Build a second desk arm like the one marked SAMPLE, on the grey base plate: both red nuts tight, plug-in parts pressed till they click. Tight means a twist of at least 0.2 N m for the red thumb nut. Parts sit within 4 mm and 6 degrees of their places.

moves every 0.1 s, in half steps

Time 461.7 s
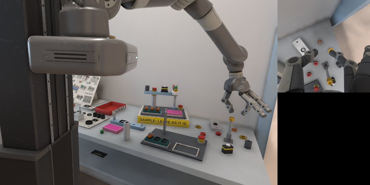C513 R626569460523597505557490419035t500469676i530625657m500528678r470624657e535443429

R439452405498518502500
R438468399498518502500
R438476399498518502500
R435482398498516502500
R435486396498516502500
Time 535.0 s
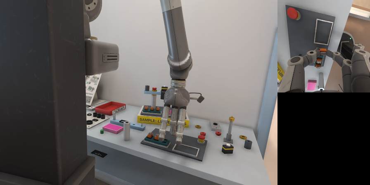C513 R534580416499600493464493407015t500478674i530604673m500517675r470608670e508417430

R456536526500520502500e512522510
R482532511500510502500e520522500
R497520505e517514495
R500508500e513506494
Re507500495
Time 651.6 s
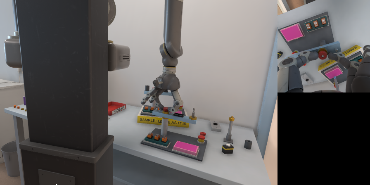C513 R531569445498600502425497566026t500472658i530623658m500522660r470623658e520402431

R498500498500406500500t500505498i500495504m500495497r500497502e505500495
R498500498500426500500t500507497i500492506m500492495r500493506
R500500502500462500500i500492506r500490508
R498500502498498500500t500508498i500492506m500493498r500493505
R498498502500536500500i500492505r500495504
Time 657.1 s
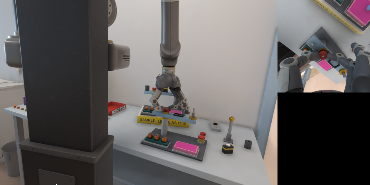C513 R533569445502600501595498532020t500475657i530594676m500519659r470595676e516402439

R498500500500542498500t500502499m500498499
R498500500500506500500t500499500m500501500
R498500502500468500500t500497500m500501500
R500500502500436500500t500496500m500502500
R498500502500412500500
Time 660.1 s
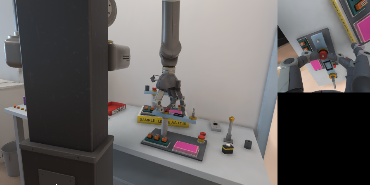C513 R532569445502600502576498565020t500476658i530595676m500519658r470594676e517402437

R500500500500598498500
R500498500500578498500t500505498m500494498
R500500500500544500500t500502499m500498499
R500500500500512500500t500499500m500501500
Rt500497500m500502500
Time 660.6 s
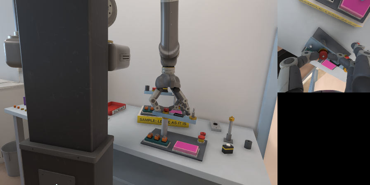C513 R533569445503600500599497515022t500475658i530595676m500521659r470594676e515403440

Rt500497500m500502500
hold
Ri500504498m500502500r500504498
R500500500500496500500i500512494r500512494
R498500500500470500500i500520489m500502501r500516491
R498500500500442500500i500520488r500521488
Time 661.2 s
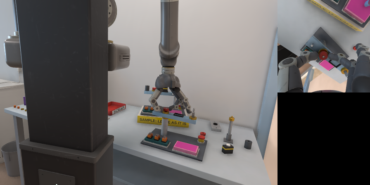C513 R532569445503600501595497531028t500472658i530610668m500524659r470607670e515402440

R500498502500420500500i500516489r500514491
R500498502500406502500i500510492r500511492
R498500500498402502500i500506495m500501500r500507494
R498502500500402500500r500507495
R498500502500402500500t500501500i500502498
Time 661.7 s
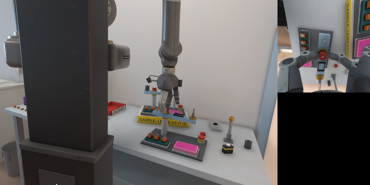C513 R532569446501600502541498591029t500472658i530623659m500525660r470623658e518402436

R500500500500402500500
R498500500500402500500
R498500500500402500500i500503497r500502498
R500500500500402500500
R500500500500402500500i500503497m500496500r500502498
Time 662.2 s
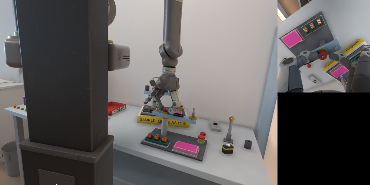C513 R531569445499600502439498579029t500472658i530622659m500525660r470623659e520403432

R500500500500402500500
R498500500500404500500m500495501
R498500500500416500500m500495500
R500500500500434500500m500495500e504500497
R502500500502466498500m500495500
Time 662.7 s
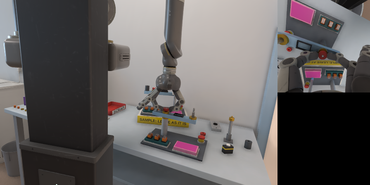C513 R531569445498600501401498513023t500472658i530621660m500519660r470622659e522403429

R502500500503494495500t500503499i500503497m500496498r500502498
Rt500508497i500500499m500489494r500499501
Rt500513494i500496503m500482489r500496504
Ri500493505r500492506
R502498500i500494504m500482491r500491507
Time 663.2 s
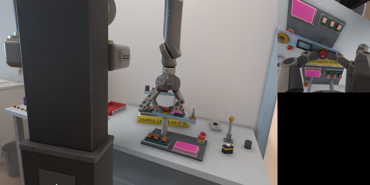C513 R532569445500600502401499513019t500475657i530611668m500518659r470616664e521403431

Rt500511495i500497502m500481490r500492506
Ri500499500r500492505
R502498500500502500500t500513494m500479489
R502498500500520500500r500495503
R502498500500540500500i500504497r500493504
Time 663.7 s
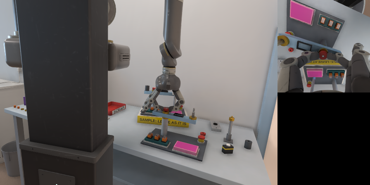C513 R532569445500600502403499524019t500476658i530603674m500518660r470606671e521403431

R502498500500554500500t500512494m500479488r500493504
R502500500500562500500
R502500500500566502500
R500498498500566502500r500497501
R500498498500566502500
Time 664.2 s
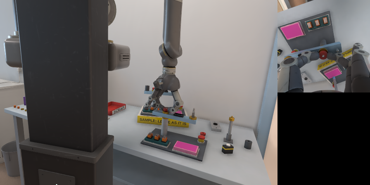C513 R532569445500600502434498575019t500476658i530602674m500518660r470598675e520403433

R500500498500566502500
R500498498500566502500r500497501
R500498498500566502500
R500500498500566502500
R498498498500562502500
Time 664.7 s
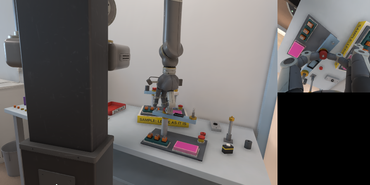C513 R532569445500600503493497600019t500476658i530602674m500518660r470595676e519403434

R498498498500546500500
R498498498500530500500
R498498498500522502500
R498498498500520502500
R500500500500498500500
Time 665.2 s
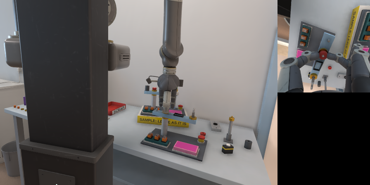C513 R532569445500600503518497598019t500476658i530602674m500518660r470595676e519403434

hold
hold
hold
hold
R498498498500514500500
R497498496500532500500
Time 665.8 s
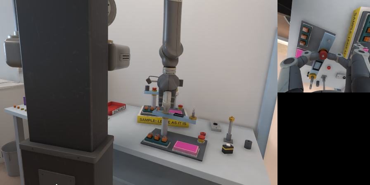C513 R532569445500600503519497598019t500476658i530602674m500518660r470595676e519403434

R497498496500540500500
R497498496500544502500
R495498497500542502500
R495498497500536502500
R496498499500522500500
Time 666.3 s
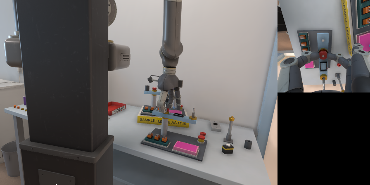C513 R532569445500600503551497586019t500476658i530602674m500518660r470595676e519403435

hold
hold
R496498499500516502500
R495498497500530502500
R496498499500534500500
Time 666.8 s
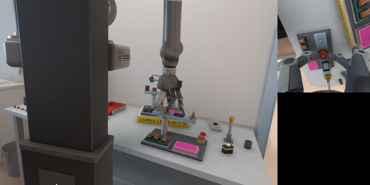C513 R533569445500600503566498575019t500476658i530602674m500518660r470595676e519403435

R496498499500536500500
R496498499500536502500
R496498499500534502500
R496498499500520500500
R496498499500506500500
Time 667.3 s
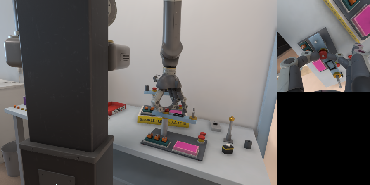C513 R533569445501600503585498553019t500476658i530602674m500518660r470595676e518403436

hold
hold
R496498499500516500500
R496498499500532502500
R496498499500536502500
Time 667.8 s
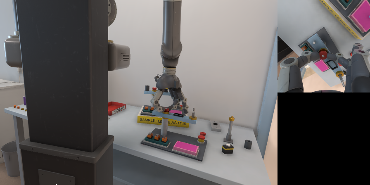C513 R533569445501600503589498545019t500476658i530602674m500518660r470595676e518403436

R496498499500534502500
R496498499500520500500
hold
hold
R494496501t500509496i500505497m500483491
Rt500503499i500502499m500494498
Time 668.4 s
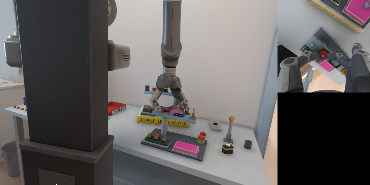C513 R533569445501600503596498527019t500476658i530602674m500518660r470595676e518402436

R496494499t500499500i500501500m500501500
R496492499t500498500m500501500
R496488501t500496500m500502499
R498480500t500495500i500498501m500502499
R498472500t500493500i500511493m500509499r500514492
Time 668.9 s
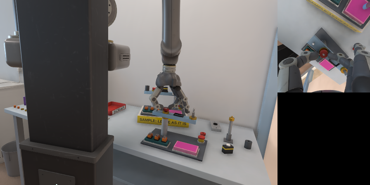C513 R532566445501600503596499527026t500473658i530602674m500522661r470595676e515400436

R500470500t500495500i500517489r500517491
R500472500t500497500m500506500r500517490
R500478500t500499500i500511492r500515490
R500488500i500509492r500513490
Ri500508493r500510492
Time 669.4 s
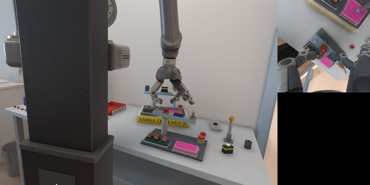C513 R532560445501600503596498527038t500468658i530619662m500530660r470618662e507395436

Rr500506495
hold
hold
Rt500493508i500495504m500506506r500496504
Rt500475519i500485512m500526517r500485512
Rt500456519i500474517m500547518r500473517
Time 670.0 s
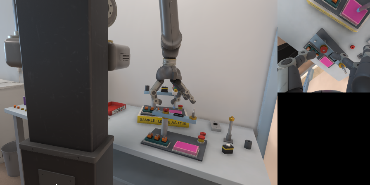C513 R532560445501600503596499527054t500461666i530620661m500538668r470620661e507395437

Rt500449510i500472516m500551510r500473516
Rt500466503r500481510
Rt500482499i500489505r500490505
Rt500491498m500505499
Ri500498501
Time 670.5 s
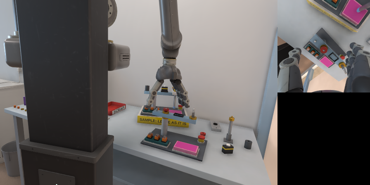C513 R532560445501600503596499527152t500411677i530591678m500589678r470592678e507395437

R498498500500498500500t500501498i500495500m500496500r500495500
R491490508500486500500t500510499i500488500m500488500r500487500
R483484517500468500500t500511499i500488500m500488500
R469486532500450500500t500510500i500489500m500489500r500489500
R457494544500436500500t500508500i500489500m500489500r500489500
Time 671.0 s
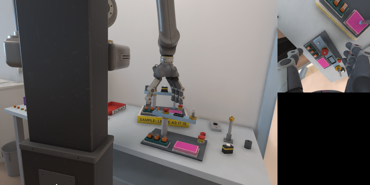C513 R529557448500600503590499543136t500419676i530578678m500578678r470579678e503393437

R447502554498430502500t500507500i500489500m500489500r500489500
R440506561500428502500t500506500i500489500m500489500r500489500
R431510567500428500500t500506500i500489500m500489500r500489500
R423512570500430500500t500507500i500488500m500489500r500489500
R418514575500430502500t500508499i500488500m500489500r500489500
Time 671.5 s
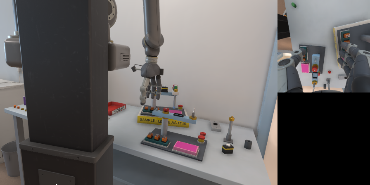C513 R512559464498600501542499591110t500428677i530562678m500562678r470562678e495394448

R416516576502430502500t500509499i500488500m500489500r500489500
R412518574502432502500t500509500i500488500m500489500r500488500
R410518575502432500500t500510500i500488500m500488500r500488500
R407518573502432500500t500511500i500488500m500488500r500488500
R407520573502432502500t500511500i500490500m500489500r500488500
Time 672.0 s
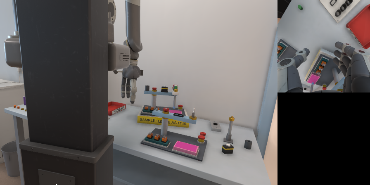C513 R485564487497600500468499595077t500442676i530542678m500543678r470544678e480399463

R407520569500432502500t500510500i500495500m500495500r500495500e439526547
R405520570502432500500t500511500i500496500m500496500r500495500e435528544
R405522570502432500500t500512500e444530538
R404522568502430502500t500507500i500499500m500499500r500499500e449534535
R408522565502430502500t500505499i500496499m500496499r500496499e453534533
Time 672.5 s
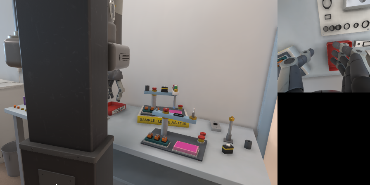C513 R458570507497600498416498554056t500457676i530536678m500537679r470536678e464408475

R408522563502430502500t500503500i500499500m500499500r500499500
R407522561502430500500t500504499i500498499m500498499r500498499
R411522558502430500500t500509498i500497499m500496499r500497499
R416520555502430502500t500501500i500501500m500500499r500501500
R420520553502430502500t500501501m500502501
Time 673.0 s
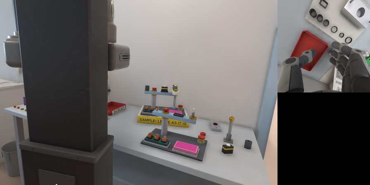C513 R435576522498600497400498494047t500463675i530533677m500533677r470533677e453420484

R425522550504430501500t500499501m500503501
R429522545504430501500
R436520540502430502500
R447520534502432500500
R464518525502442500500
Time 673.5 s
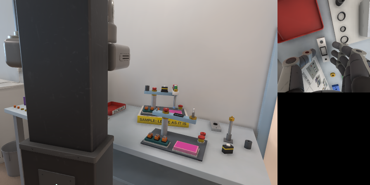C513 R414583536500600498432498427050t500462676i530535678m500535678r470535678e449433490

R476514514502458502500
R487512508502478502500
R495512505502492502500
hold
R500502500
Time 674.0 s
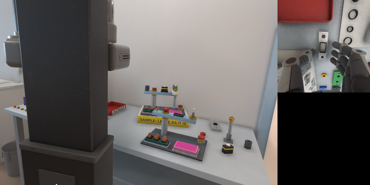C513 R410586538499600499449499414050t500462676i530535678m500535678r470535678e448438492

R502500500500500500500
hold
hold
R500518500
R502536500
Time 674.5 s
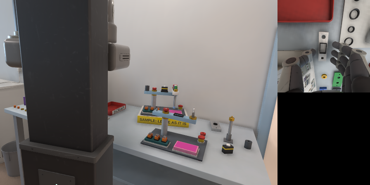C513 R410588538499600499449498414050t500462676i530535678m500535678r470535678e448440493

R502544500
R502542500t500504500i500496500m500496500r500496500
R500530500502500500500t500503500i500499500m500498500r500499500
R500518500t500510498i500495499m500495499r500495499
Rt500502500i500499500m500499500r500499500
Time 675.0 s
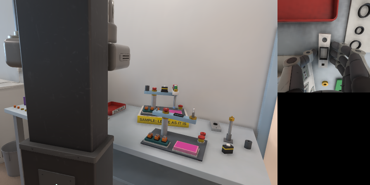C513 R411597538500600500449500414042t500467675i530532677m500532678r470532678e446446495

R497508496t500507498i500496499m500496499r500496499
Rt500514497i500493499m500491499r500492499
Rt500520494i500490498m500488498r500489498
Rt500518495i500491498m500489498r500491498
R502498502t500515495i500489498m500489498r500490498
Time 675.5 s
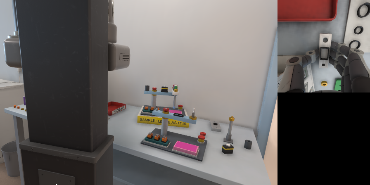C513 R410597538499600499449499414029t500475674i530528677m500528677r470527677e446447495

R502486502
R500464500t500515495i500489498r500489498
R498442498t500516495
R500446500
R502474500
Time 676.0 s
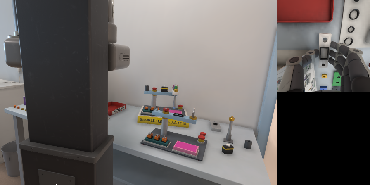C513 R410586538499600500449499414028t500474674i530526678m500526677r470526678e448439492

hold
hold
hold
R518478487500512500500
R542460472500522500500
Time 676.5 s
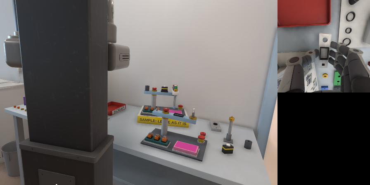C513 R413583536500600499444499417028t500474674i530526678m500526677r470526678e449436491

R570452457500530500500
R589456442498534500500e538426465
R598462434498534500500
R600464432500530500500
R600466434500528500500
